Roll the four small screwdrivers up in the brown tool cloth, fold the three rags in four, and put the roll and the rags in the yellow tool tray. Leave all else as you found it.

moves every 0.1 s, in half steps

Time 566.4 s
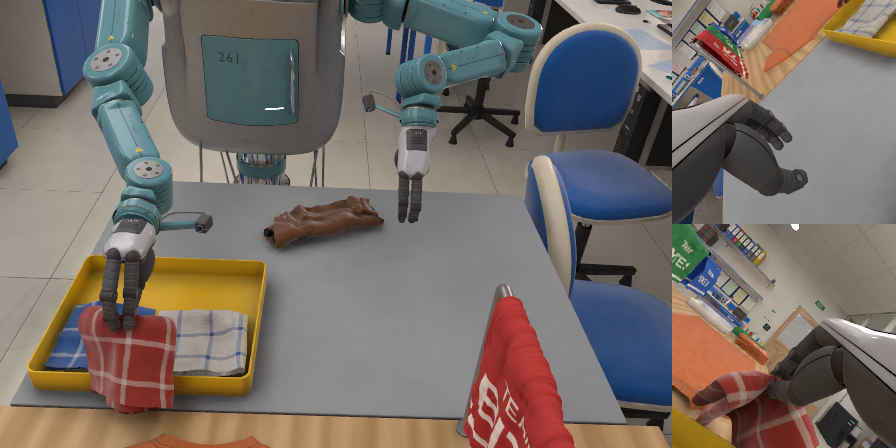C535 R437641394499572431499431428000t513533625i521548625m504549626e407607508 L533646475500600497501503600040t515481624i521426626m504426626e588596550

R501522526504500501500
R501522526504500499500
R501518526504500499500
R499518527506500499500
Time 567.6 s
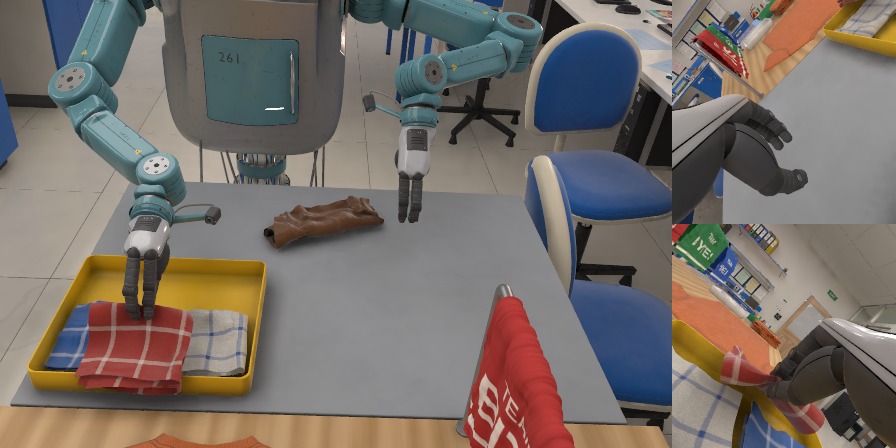C535 R437652411499579439499439421000t513533625i521548625m504549626e389618513 L533646475500600497501503600040t515481624i521426626m504426626e588596550

R499518527
R501518524504500499500
R501518524504500501500
R501516524504500501500
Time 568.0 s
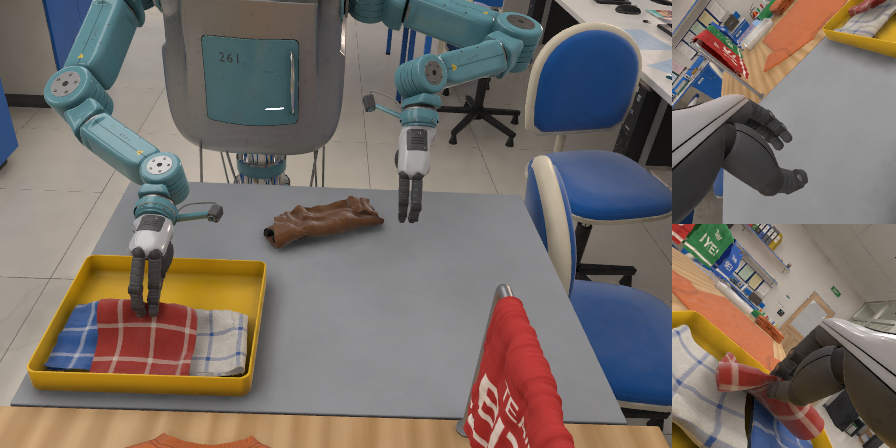C535 R437656417499581441499441419000t513533625i521548625m504549626e386621515 L533646475500600497501503600040t515481624i521426626m504426626e588596550

R501518526504500499500
R501518526
R498518523502500500500
R500516520
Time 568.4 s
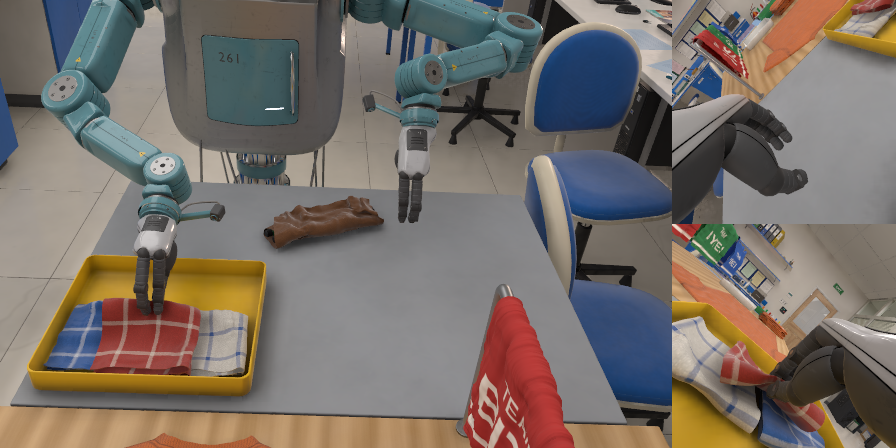C535 R437659422499582442499442418000t513533625i521548625m504549626e383623518 L533646475500600497501503600040t515481624i521426626m504426626e588596550

R501512518502500500500
R501510514
R500508510502500500500
R499506506
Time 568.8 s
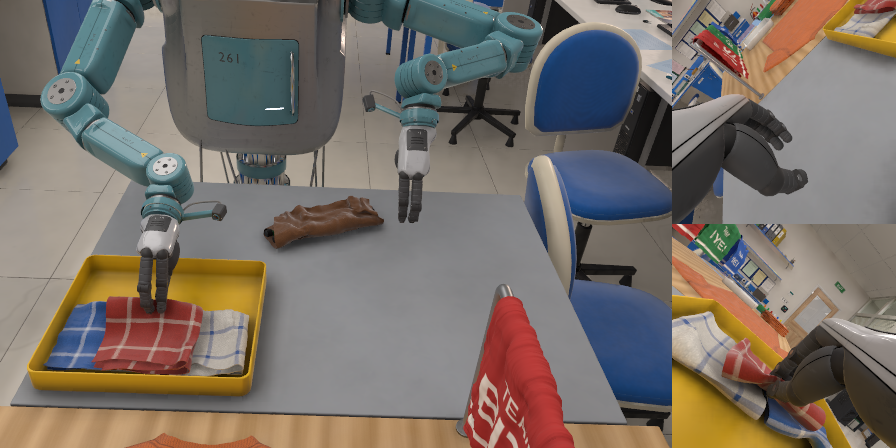C535 R437662425500582443499443418000t513533625i521548625m504549626e382625519 L533646475500600497501503600040t515481624i521426626m504426626e588596550

hold
hold
hold
R501500496
R500500492
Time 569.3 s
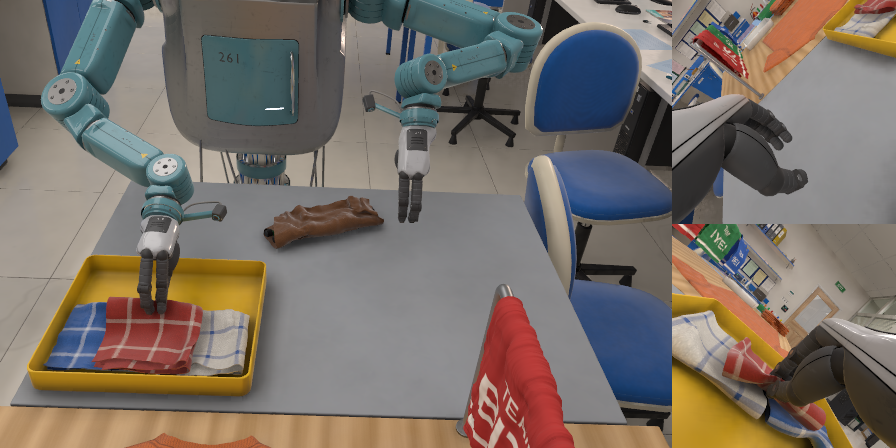C535 R437662425500582443499443418000t513533625i521548625m504549626e382625519 L533646475500600497501503600040t515481624i521426626m504426626e588596550

R500500490
R500500490
R500500490
R500500492
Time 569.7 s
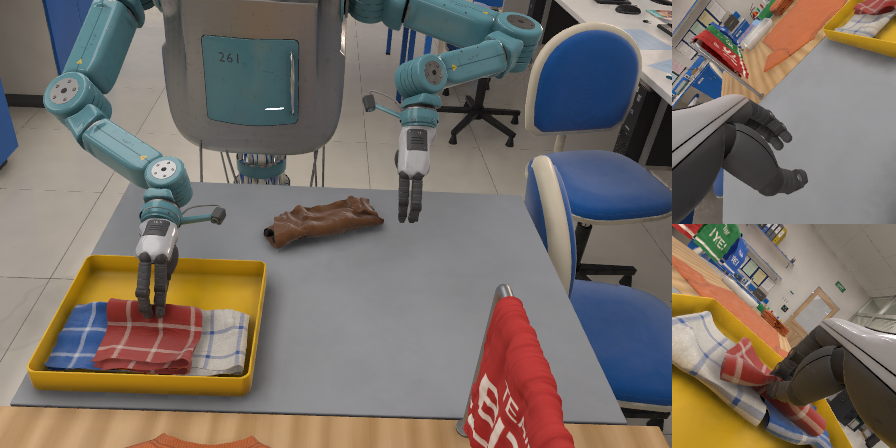C535 R437662422500582443499443418000t513533625i521548625m504549626e383625518 L533646475500600497501503600040t515481624i521426626m504426626e588596550

R501500496
hold
hold
R499502504498500500500
R500504508
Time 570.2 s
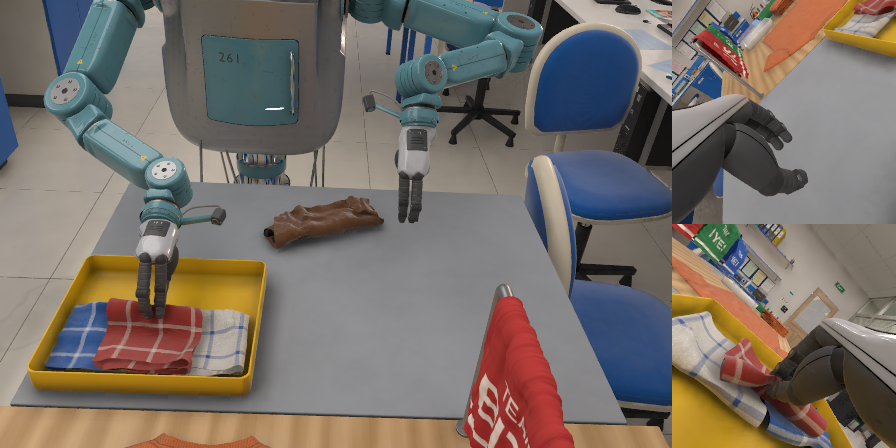C535 R437662423500582443499443418000t513533625i521548625m504549626e383625518 L533646475500600497501503600040t515481624i521426626m504426626e588596550

R500504510496500501500
R500502510
R500502510496500501500
R500502510
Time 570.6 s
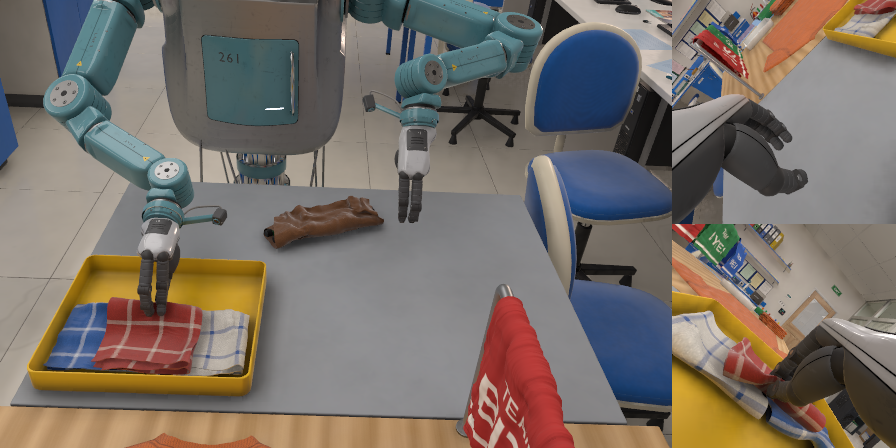C535 R437663424499581441499441419000t513533625i521548625m504549626e382626520 L533646475500600497501503600040t515481624i521426626m504426626e588596550

R500504512498500500500
R500504510496500499500
hold
hold
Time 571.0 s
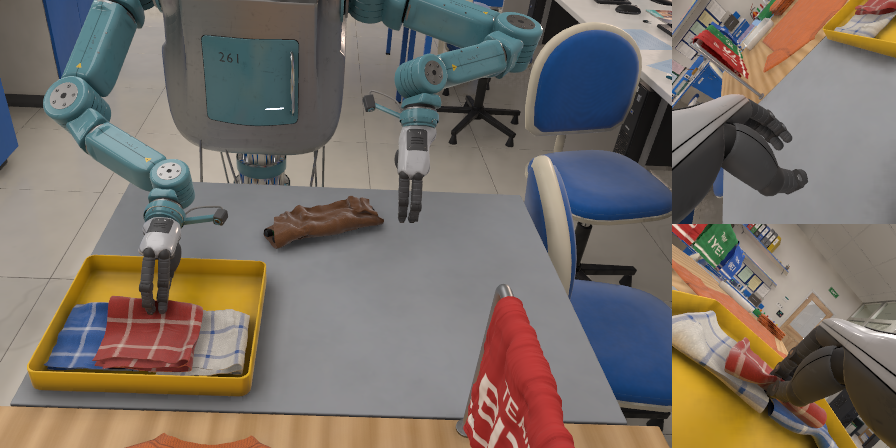C535 R437663426500579439499439421000t513533625i521548625m504549626e382628521 L533646475500600497501503600040t515481624i521426626m504426626e588596550

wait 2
R500498502502500502500t503518494i499492496m501496497
R500496502504500501500t502506497i501505500m500508499
R500496502506500501500t502491499i501521502m500516500
R500496502510500500500t502485499i500523501m500519500
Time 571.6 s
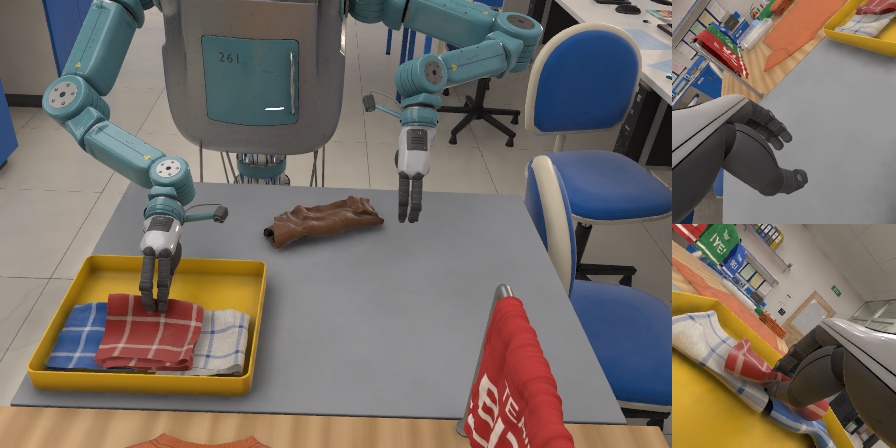C535 R437663427499581441500441419006t514534624i521554626m504557625e381627521 L533646475500600497501503600040t515481624i521426626m504426626e588596550

R500496502512500500500t501484500i500520499m500516500
R499496506514500499500t500492500i500510499m500511500
R499496516518500499500e490482492
R501492524522502500500e486480490
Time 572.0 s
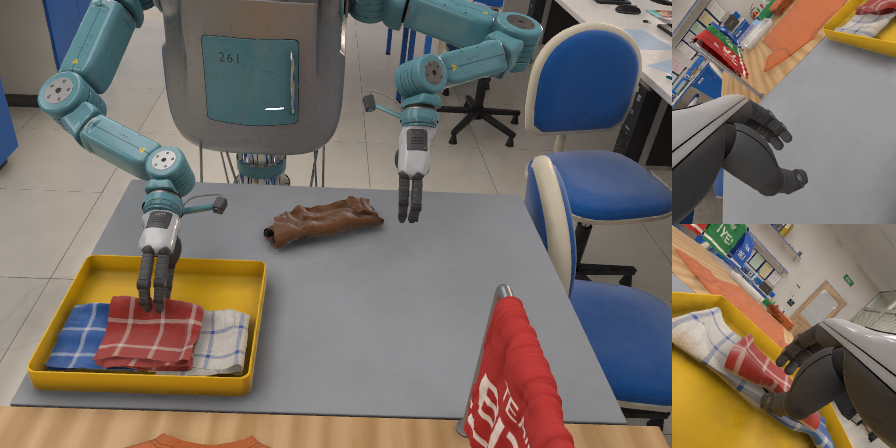C535 R437662429500587450499450413039t515519624i521574625m504574625e380624519 L533646475500600497501503600040t515481624i521426626m504426626e588596550

R501482524526500499500e489476486
R502474520531500500500e493470483
R504460511531500500500e502462477
R509456506530500498500e512460475
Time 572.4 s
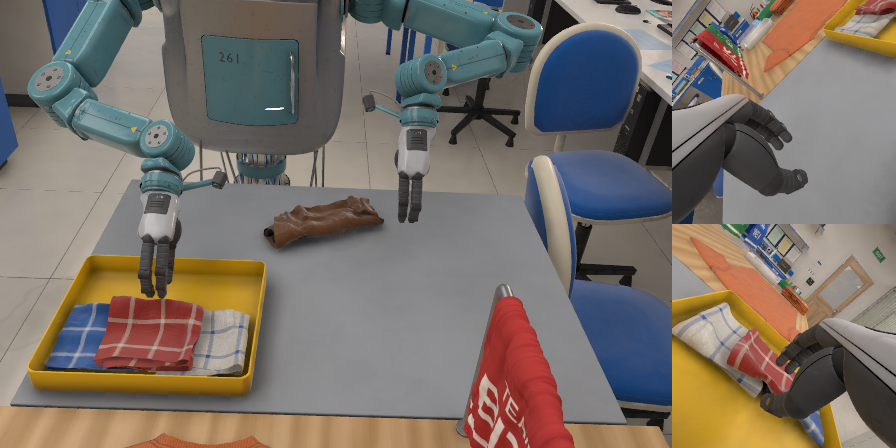C535 R438657434499595469499469405040t515519624i521574625m504574625e379618516 L533646475500600497501503600040t515481624i521426626m504426626e588596550

R517454505526500499500e520462476
R520460508522500500500e522466477
R516476507514500499500
hold
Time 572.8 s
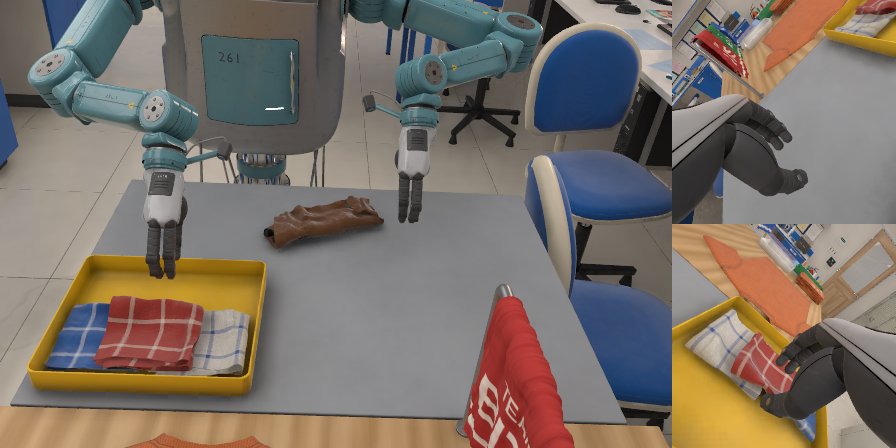C535 R441649436500599485499485401040t515519624i521574625m504574625e382611511 L533646475500600497501503600040t515481624i521426626m504426626e588596550

hold
hold
R518498519501490496500t500498500i500502500m500502500 L486502503499496504500t500502501i500498500m500497500
R534496538503480493500t500492500i500508500m500508500 L471506506498492509500t500508501i500492500m500492500
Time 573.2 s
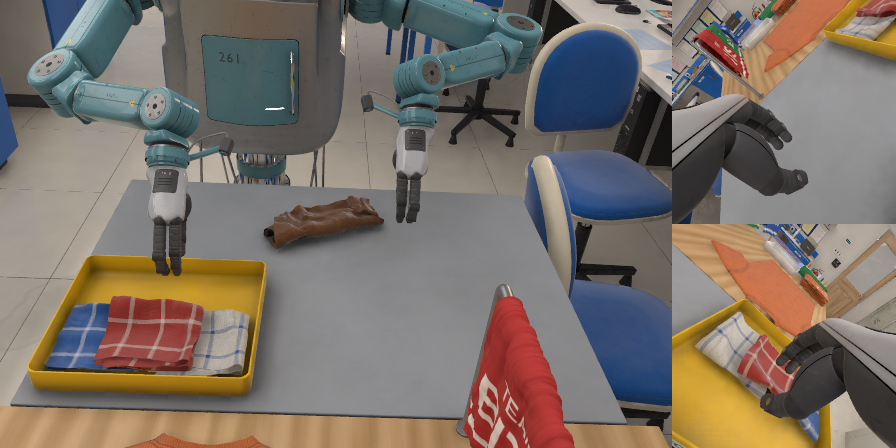C535 R444649439503599486503486401042t515518624i521575625m504576625e382612512 L531646475498600497499503600043t515482625i521425626m504424626e588597550

R539496543502478491500t500487500i500513500m500513500 L461508508496492509500t500513500i500487500m500487500
R540498541502478491500t500488500i500512500m500512500 L460510506496492509500t500512500i500488500m500488500
R544500540502476491500t500492500 L460510504496490509500
R544500540502476491500 L462510503496490509500
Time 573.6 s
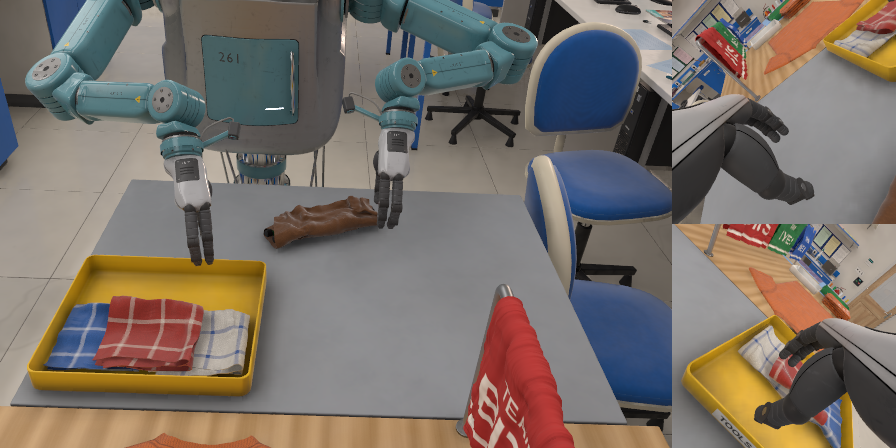C535 R453649448511599488519487403068t515505624i521588625m504589626e380614513 L522648476491599493492506599068t515495625i521412626m504411626e586601547

R544502538502478491500 L460510504495490507500
R544504536502478491500 L458512504497490507500
R546508536505476493500 L456512502495488507500
R545510534505476493500 L458512502495488507500
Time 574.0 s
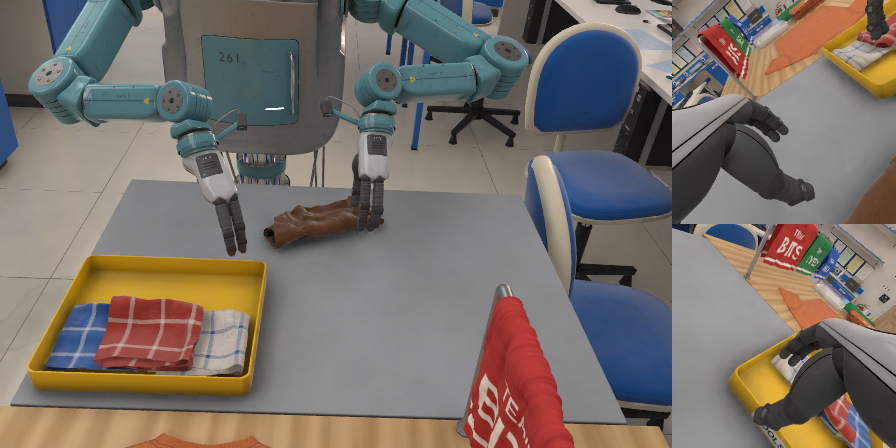C535 R463650456518598493535487407069t515504624i521589625m504589625e380616514 L513651476487599489484509598069t515496625i521411626m504411626e581607542

R543512532503478493500e508504500 L460512502495488505500
R540514529503480495500 L462512501495490505500
R535512524503482495500 L465510501497490505500
R528512519503486495500 L471508499496492503500
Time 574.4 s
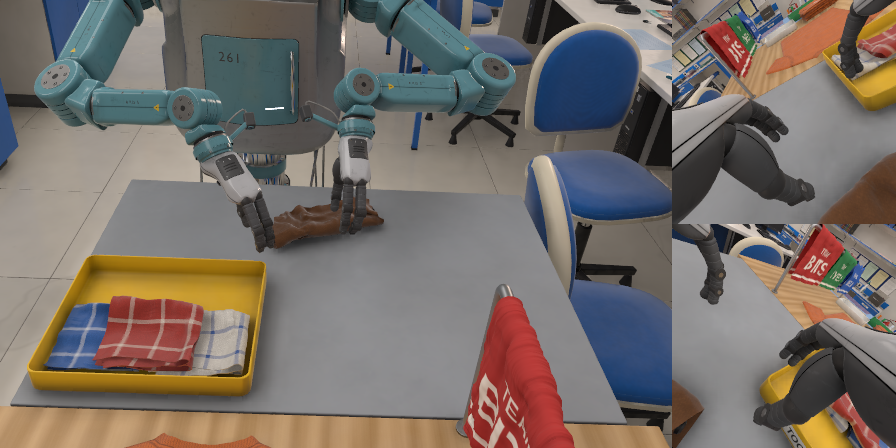C535 R471652462522598498547488413069t515504624i521589625m504589625e382617514 L505653476484598485476511596069t515496625i521411626m504411626e575613537

R519510515502490498500 L480506500498494500500
R514506510502494498500 L486506501498496500500e490504490
Le497500494
R502500502500498500500
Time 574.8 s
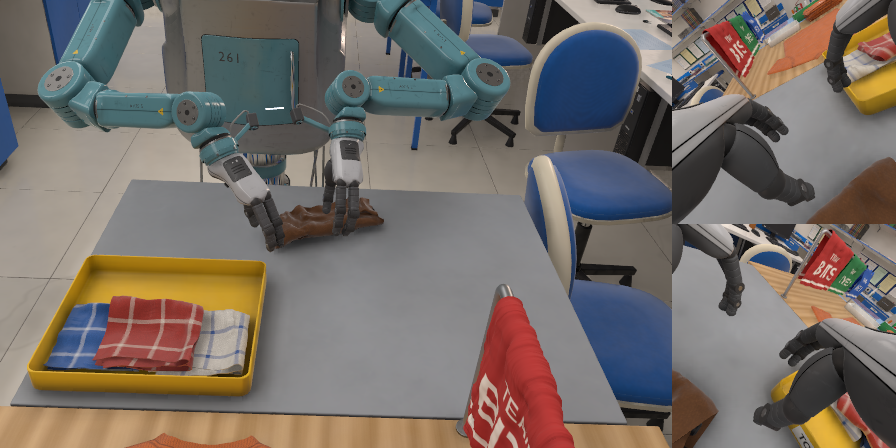C535 R474654464523597500551488415069t515504624i521589625m504589625e384618515 L503654476485597483473512596069t515496625i521411626m504411626e572615535

hold
hold
B499500500
B491504500
L500500500 B478510501
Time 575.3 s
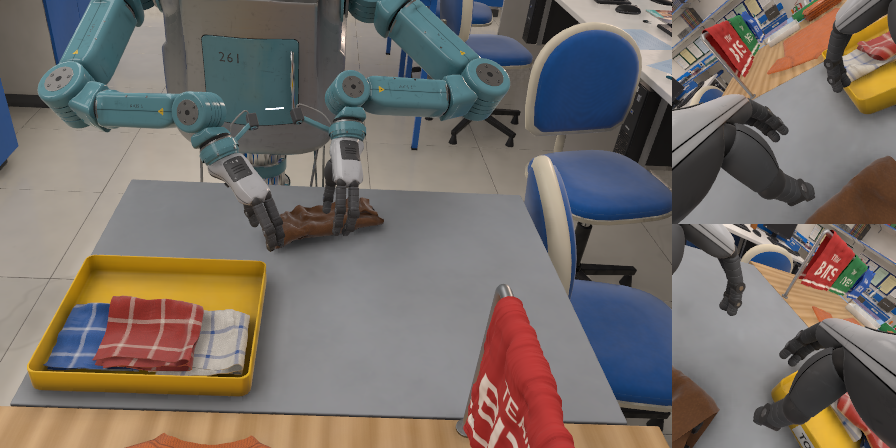C535 R474654465523597500551488415069t515504624i521589625m504589625e384618516 L503654477485597483473512596069t515496625i521411626m504411626e573615536

R503498504 B464516502
B456520502
B454521502
B460519501
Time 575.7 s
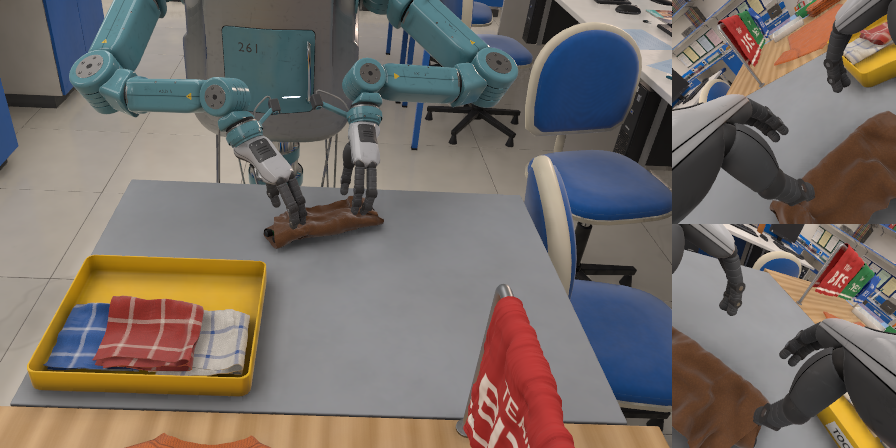C535 R484653483523597500552488415069t515504624i521589625m504589625e393618533 L513654496485597483473512595069t515496625i521411626m504411626e582615555

B472513501
B487506500
hold
hold
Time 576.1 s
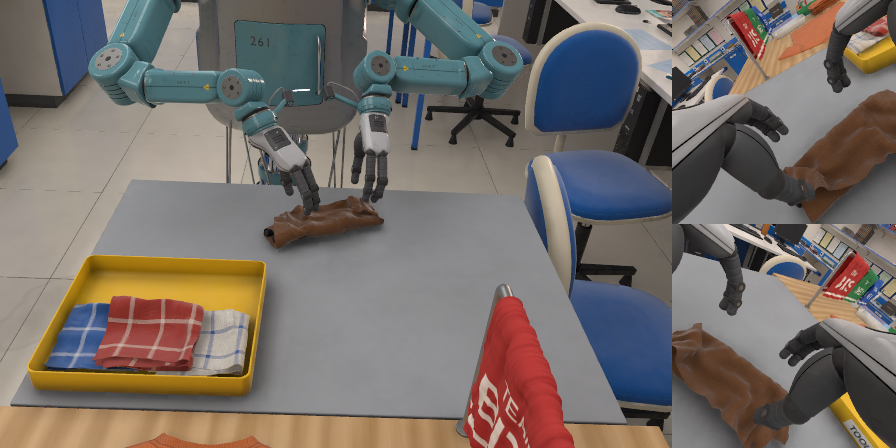C535 R487654491523597500552488415069t515504624i521589625m504589625e397618541 L516654503485597483473512595069t515496625i521411626m504411626e585615563

hold
hold
hold
hold
